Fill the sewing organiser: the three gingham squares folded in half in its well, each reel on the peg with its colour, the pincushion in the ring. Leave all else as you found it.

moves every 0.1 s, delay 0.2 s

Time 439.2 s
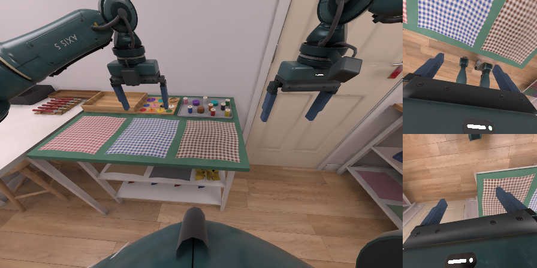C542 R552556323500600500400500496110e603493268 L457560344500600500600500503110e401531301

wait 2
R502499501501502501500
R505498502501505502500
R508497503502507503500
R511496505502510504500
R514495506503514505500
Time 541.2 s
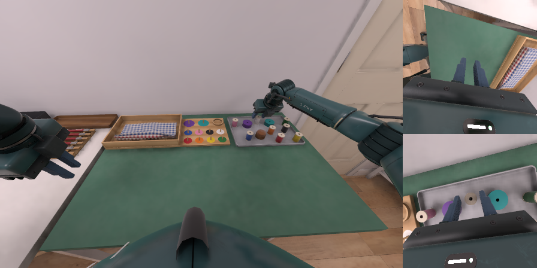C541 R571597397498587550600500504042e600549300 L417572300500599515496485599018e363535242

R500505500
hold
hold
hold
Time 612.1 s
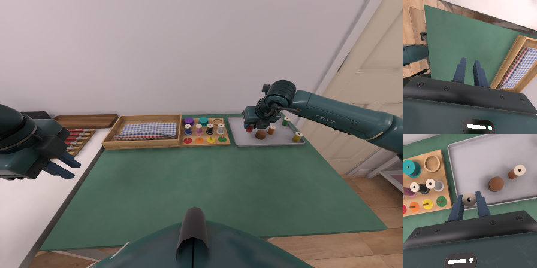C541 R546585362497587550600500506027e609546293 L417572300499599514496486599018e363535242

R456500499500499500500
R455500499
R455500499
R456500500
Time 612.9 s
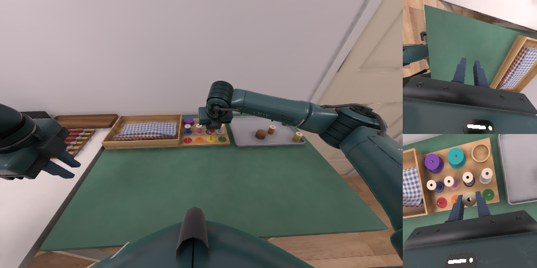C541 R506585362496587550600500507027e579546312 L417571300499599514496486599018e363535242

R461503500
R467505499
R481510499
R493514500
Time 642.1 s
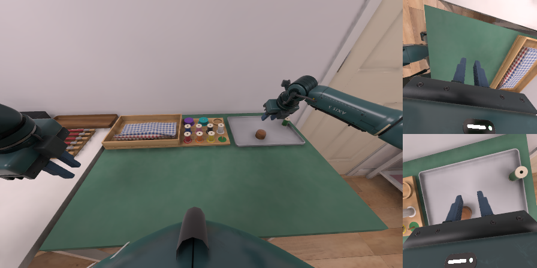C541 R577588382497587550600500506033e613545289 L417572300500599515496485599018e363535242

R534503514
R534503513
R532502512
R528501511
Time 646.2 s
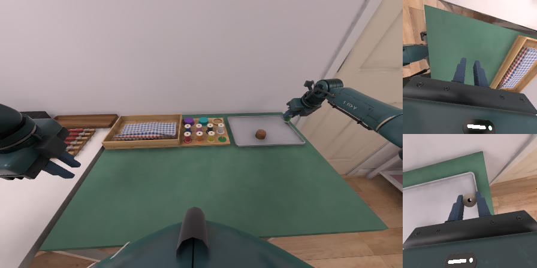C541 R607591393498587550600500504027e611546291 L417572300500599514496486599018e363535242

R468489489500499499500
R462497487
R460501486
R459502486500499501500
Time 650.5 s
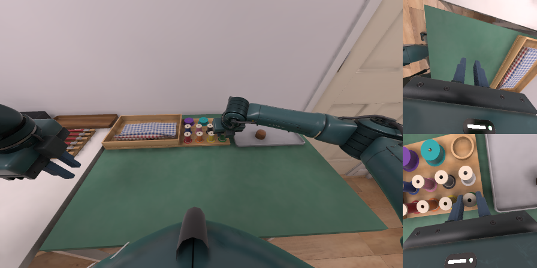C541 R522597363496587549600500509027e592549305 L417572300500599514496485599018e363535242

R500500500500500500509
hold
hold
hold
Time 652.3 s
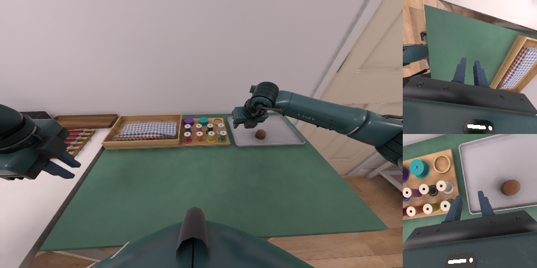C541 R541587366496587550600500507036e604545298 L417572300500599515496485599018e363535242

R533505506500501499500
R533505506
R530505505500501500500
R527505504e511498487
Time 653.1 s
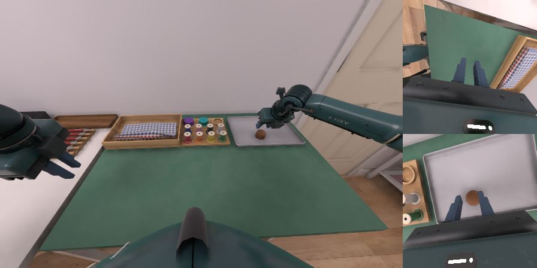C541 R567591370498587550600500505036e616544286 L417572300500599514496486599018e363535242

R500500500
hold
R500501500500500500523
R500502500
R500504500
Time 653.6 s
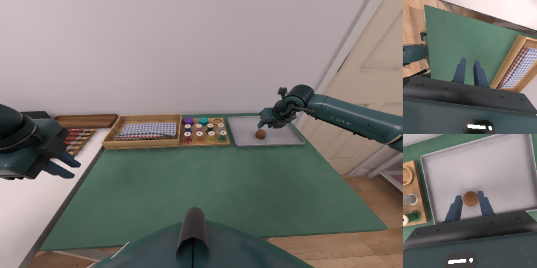C541 R568591370498587550600500505036e616545285 L417572300500599515496485599018e363535242

R500506500
R499508500
R499510500
R500511500
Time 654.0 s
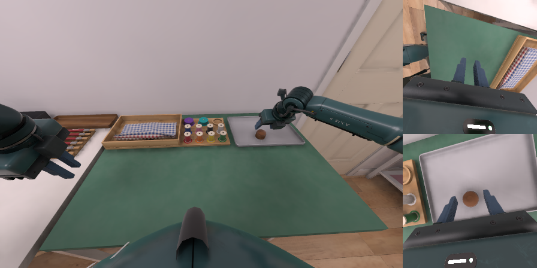C541 R568593370498587550600500505059e616545285 L417572300500599514496486599018e363535242

R500511500
R499511500
R499510500
R500509500
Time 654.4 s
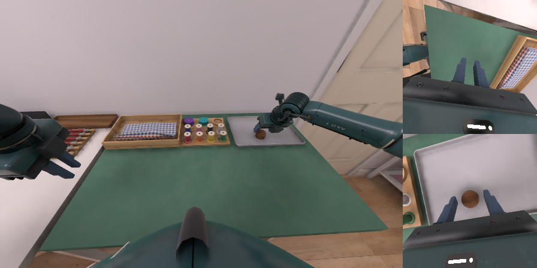C541 R568597370498587550600500505059e616547285 L417572300500599514496486599018e363535242

R500507500
R500505501
hold
R500500500
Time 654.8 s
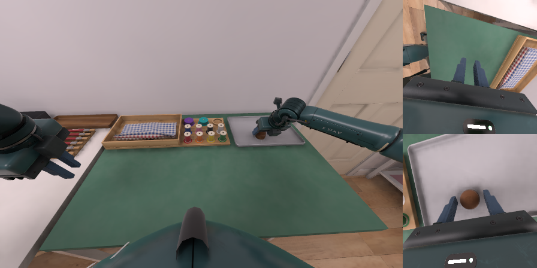C541 R568601370498587550600500505059e616548285 L417572300500599514496486599018e363535242

hold
hold
R500500500500500500497
hold
R500500500500500500497
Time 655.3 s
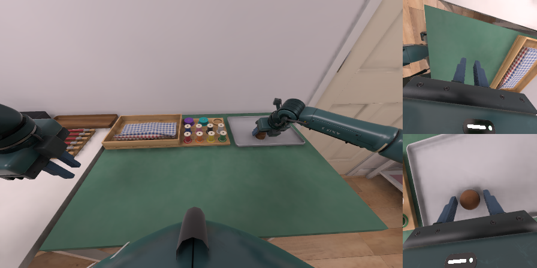C541 R568602371498587550600500505059e616549285 L417572300500599514496486599018e363535242

hold
R500500500500500500497
hold
R500500500500500500497
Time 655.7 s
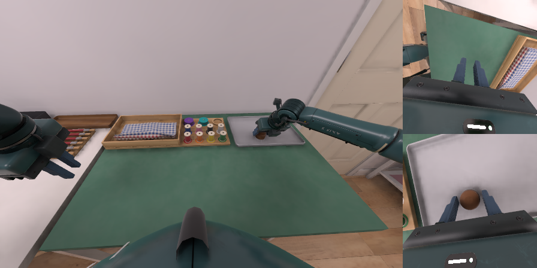C541 R568602371498587550600500505050e616549285 L417572300500599514496486599018e363535242

hold
R500500500500500500497
hold
R500500500500500500497
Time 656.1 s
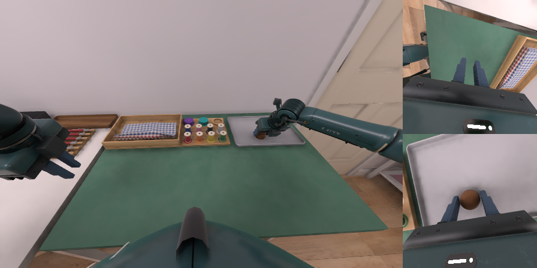C541 R568602371498587550600500505044e616549285 L417572300500599514496486599018e363535242

hold
R500500500500500500497
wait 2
R500493500
R500485500500500500497
R500477500
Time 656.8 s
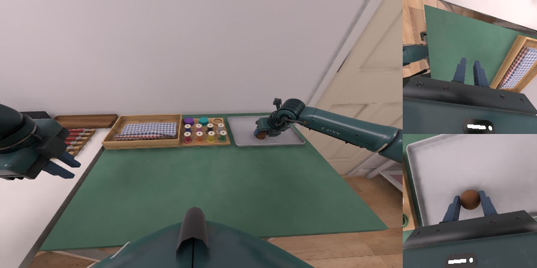C541 R568602370498587550600500505042e616549285 L417572300500599514496486599018e363535242

R498474501
R490476507
R480484514500499500500
R472492520
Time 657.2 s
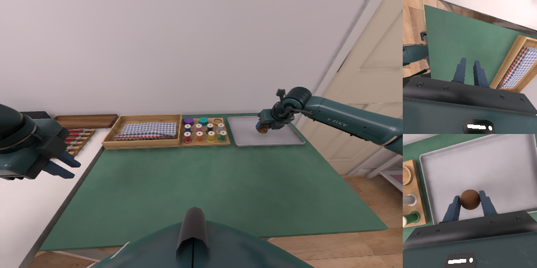C541 R567591371498586550600500504042e616546285 L417572300500599515496485599018e363535242

R469497522500499500500e475496526
R468499522500498500500e473497525
R469500522
R468501522500499500500
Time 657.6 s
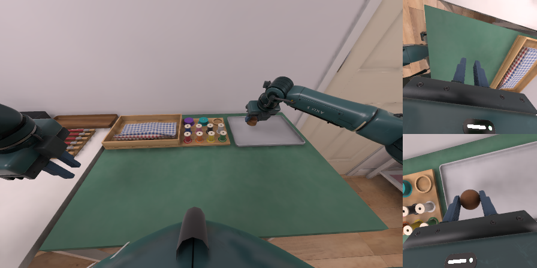C541 R555588380497587550600500506042e607544295 L417572300499599514496486599018e363535242

R468500522501498500500
R467500520
R467500518501499500500
R465500513500498500500
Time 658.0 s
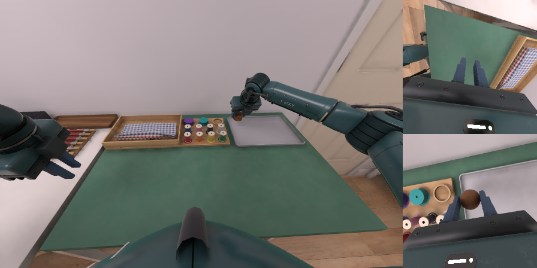C541 R540589390495587550600500509042e593545305 L417572300499599515496485599018e363535242

R463501507500497500500
R467505503
R475510502501499500500
R486514502
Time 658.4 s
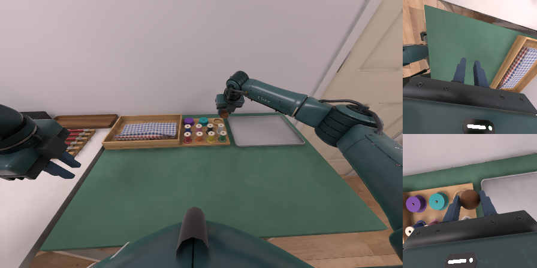C541 R524589395494587549599500512042e579545312 L417572300499599514496486599018e363535242

R495514500500499500500
R500508500
hold
R500500500
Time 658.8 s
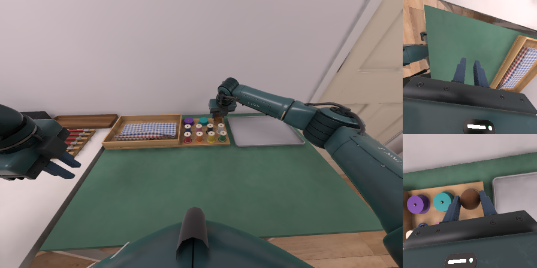C541 R519595395493587549599500513042e573547313 L417572300500599514496486599018e363535242

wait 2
R500501500
R501502500
R501503500
R500504500
R500505500
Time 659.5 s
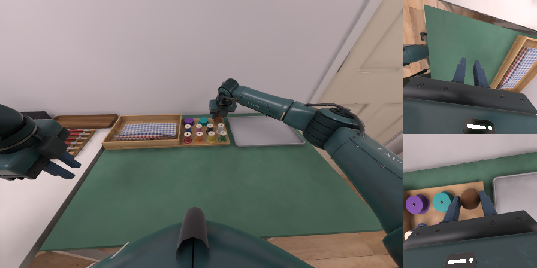C541 R519596395493587549599500513042e574548313 L417572300500599514496486599018e363535242

R500506500
R500505500
R499504500
R500503500
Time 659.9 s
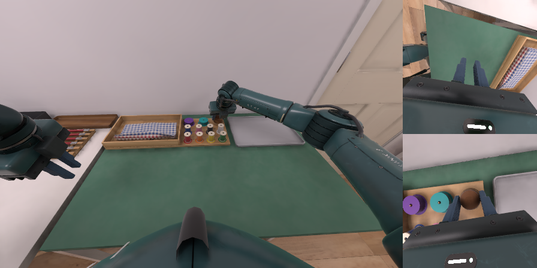C541 R520598395493587549599500513042e573549313 L417572300500599514496486599018e363535242

R500502500
R500501500
hold
hold
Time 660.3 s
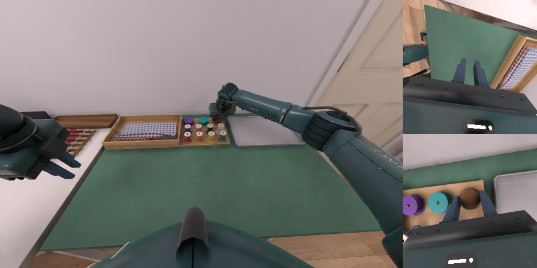C541 R520599395493587549599500513042e573550313 L417572300500599514496486599018e363535242

R500500500500500500512
hold
hold
hold
hold
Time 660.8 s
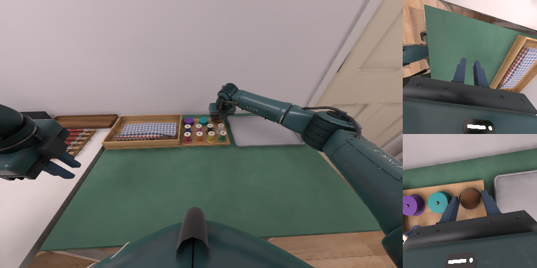C541 R519599395493587549599500513054e573550313 L417572300500599514496485599018e363535242

hold
R500493500
R500485500
R500477500
R501472499
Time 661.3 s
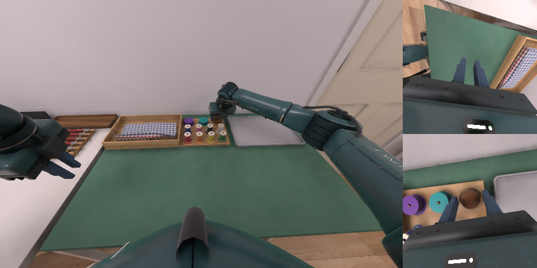C541 R519597395493587549599500513054e573549313 L417572300500599514496486599018e363535242

R505469493
R509471484500501500500
R513479476500502500500
R516487470
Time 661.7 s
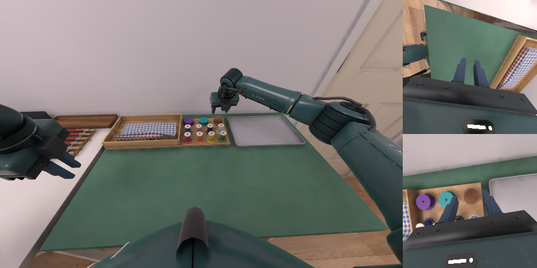C541 R521585393493587550599500513054e576544313 L417572300500599514496486599018e363535242

R518490467500501500500
R519490467499502500500
R519491467499502500500
R518491467e527493484
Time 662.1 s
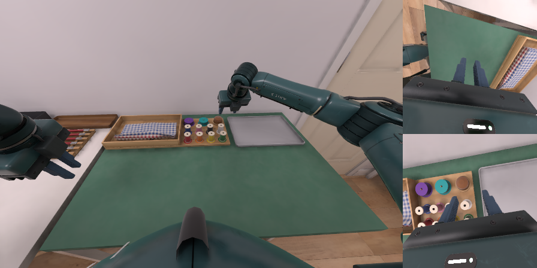C541 R528578380494586550599500511054e588541308 L417572300500599514496486599018e363535242

R518491467499501500500
R518491467499502500500
R518491467
R518491466499502500500
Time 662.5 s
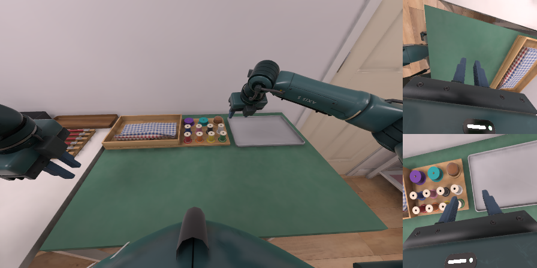C541 R536574365496586550600500509054e600539301 L417572300500599514496486599018e363535242

R518491467
R518491468499501500500
R517491470500501500500
R514493473500502500500
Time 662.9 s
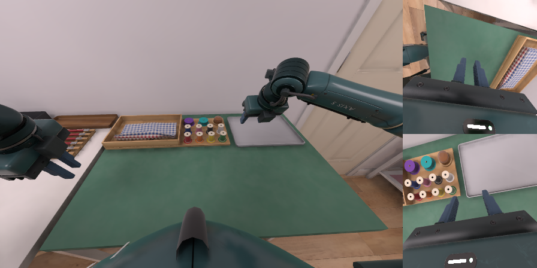C541 R544569350497586550600500506054e610538292 L417572300500599514496486599018e363535242

R511494479
R508496485
R504498493
hold
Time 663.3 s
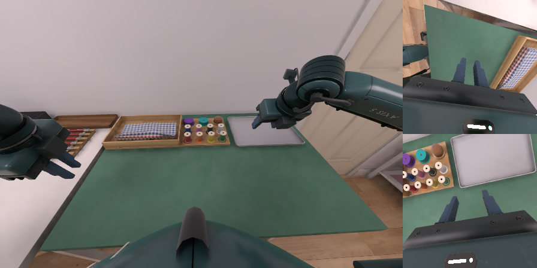C541 R550566339498586551600500504054e617536284 L417572300500599514496486599018e363535242

R500500500
hold
L500500500500499500540
L501500503500497499540
L501501507501495498540
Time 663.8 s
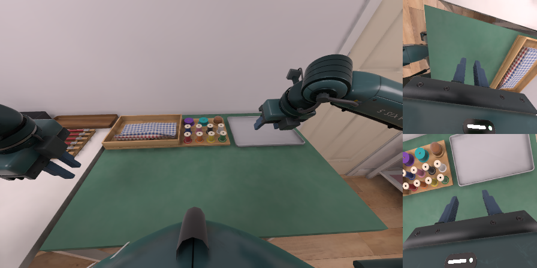C541 R550566338498586550600500504054e618536283 L417572300500599515496485599018e363535242

L501501512503492496540
L502502515504489495540
L502502517504487495540
L503502519504486494540
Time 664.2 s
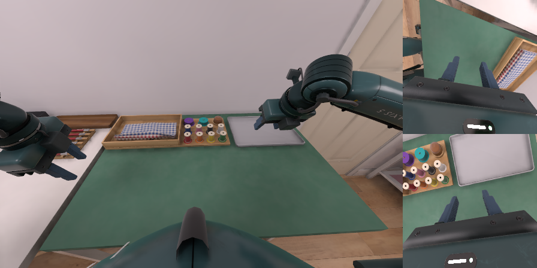C541 R550566338498586550600500504054e618536283 L418572304502598517485483597051e363535243

L503502519505486494540
L502502519505486494536
L502501520505485493500
L502501520505485493500
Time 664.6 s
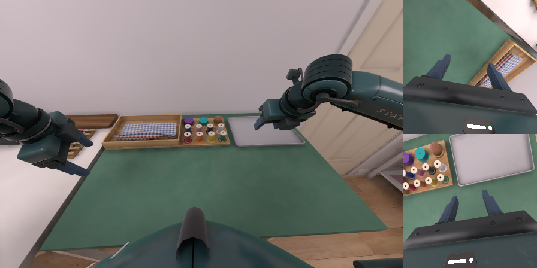C541 R550566338498586550600500504054e618536283 L419573312506597524463479591087e363535245

L502502520505486494500
L503502520505486494500
L502501520505485494500e502497505
L502501519505485494500
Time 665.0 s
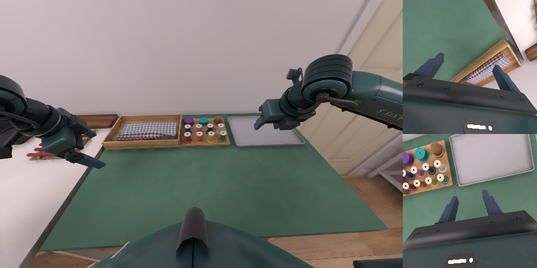C541 R550566338498586550600500504054e618536283 L420574321510594533442478578110e364536248

L502501519506486494500
L502502520505486494500
L502502520505485494500
L502501520505485494500
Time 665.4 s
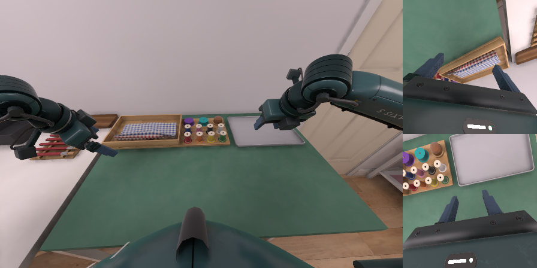C541 R550566338498586550600500504054e618536283 L421575330510590542424479561110e364535251

L501501519505486494500
L501501519505486493500
L501501520505486493500
L501501520505485494500
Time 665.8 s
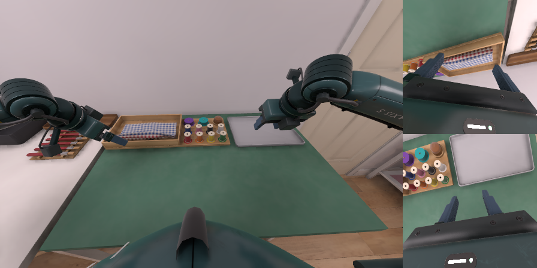C541 R550566338498586550600500504054e618536283 L422575338508586550410484541110e366536255

L501502519505485494500
L501503521505486494500
L501504523505486494500
L502507525505486494500e507502518
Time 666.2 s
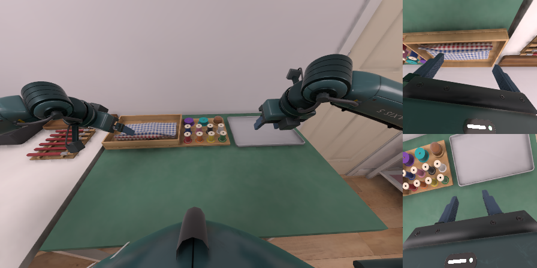C541 R550566338498586550600500504054e618536283 L422576347503581558402491519110e367537261

L502512529504488495500e510502521
L502516531503491496500
L502518529502495498500
L502519525
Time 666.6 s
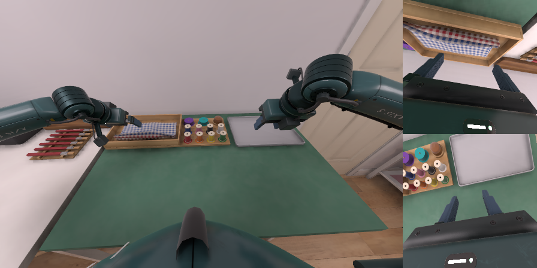C541 R550566338498586550600500504054e618536283 L423580360498578563400499499110e371538269

L501515518
L501511512
L501505506
hold
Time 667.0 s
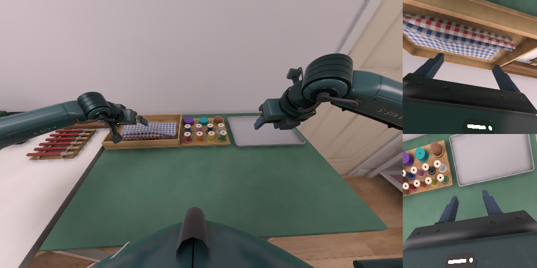C541 R550566338498586550600500504054e618536283 L424587369497577564400500496110e376541277

L500500500
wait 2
L500501500
L500502500
L500503500
L501505499
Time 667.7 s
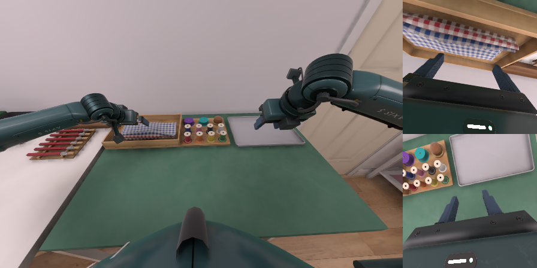C541 R550566338498586550600500504054e618536283 L424589370497577564400500496110e376542278

L501505499
L501505500
L501506500
L500506499
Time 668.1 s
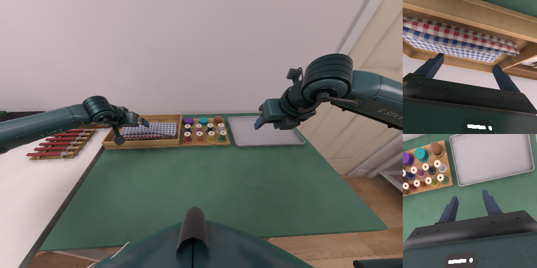C541 R550566338498586550600500504054e618536283 L424590370497577564400500496110e376542278

L500506499
L501506499
L501505499
L501505499
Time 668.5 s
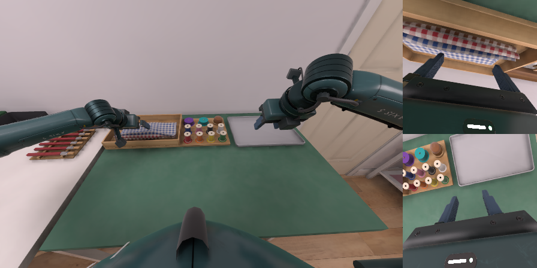C541 R550566338498586550600500504054e618536283 L424593370497577564400500496110e377544278

L500506499
L501506498
L500505497
L500503496
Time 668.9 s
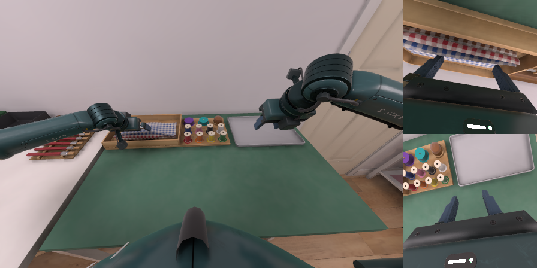C541 R550566338498586550600500504054e618536283 L425596370497577564400500496110e377545278

L500502496
L500502495
L500502495
L500502495
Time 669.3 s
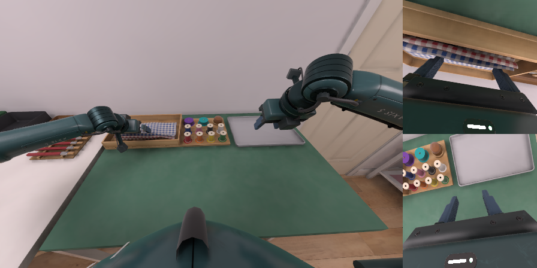C541 R550566338498586550600500504054e618536283 L425597368497577564400500496110e376545277

L501501494
L501501494
L500501495
L500502495
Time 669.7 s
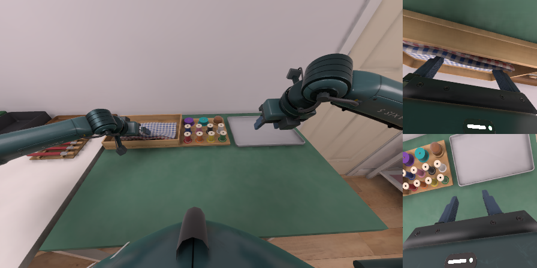C541 R550566338498586550600500504054e618536283 L425598365497577564400500496110e375545275

L500502495
L500501495
L500501496
L500501497
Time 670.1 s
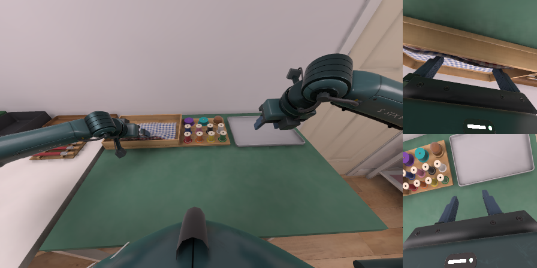C541 R550566338498586550600500504054e618536283 L425598363497577564400500496110e374546274

hold
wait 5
L500501500
L500502500
hold
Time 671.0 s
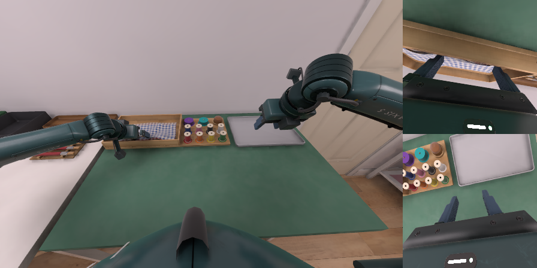C541 R550566338498586550600500504054e618536283 L425599362497577564400500496110e374546273

L500502500
hold
L500502500
hold
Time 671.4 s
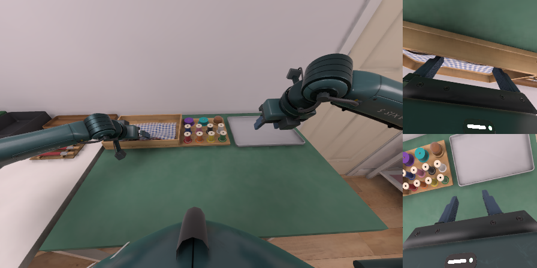C541 R550566338498586550600500504054e618536283 L425599362497577564400500496110e374546273

hold
L500501500
hold
hold
hold
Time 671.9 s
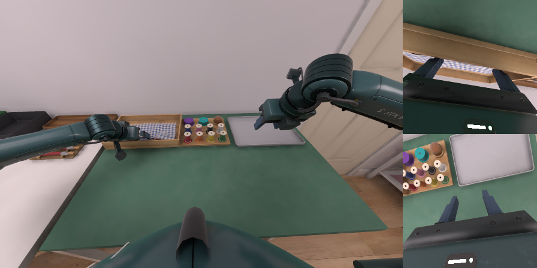C541 R550566338498586550600500504054e618536283 L425600362497577564400500496110e374546273

hold
L500498500e500495501
L500495500
L500492500
L500490500
L500489500
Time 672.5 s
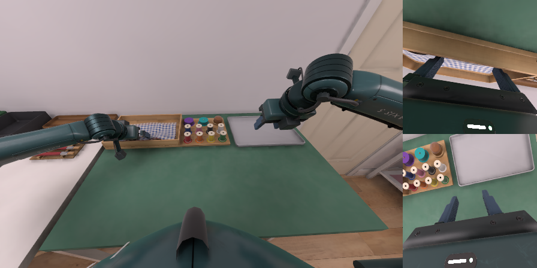C541 R550566338498586550600500504054e618536283 L425599362497577564400500496110e374545274

L500488500
L500487500
L500487500
L500488500
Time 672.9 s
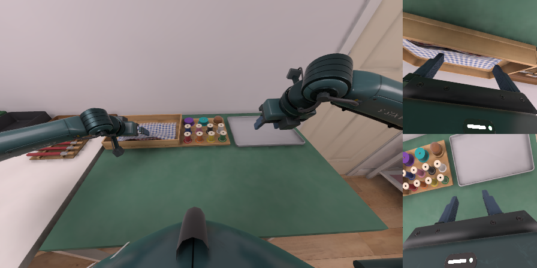C541 R550566338498586550600500504054e618536283 L425594362497577564400500496110e374543273

L500490500
L500492500
L500494501
hold
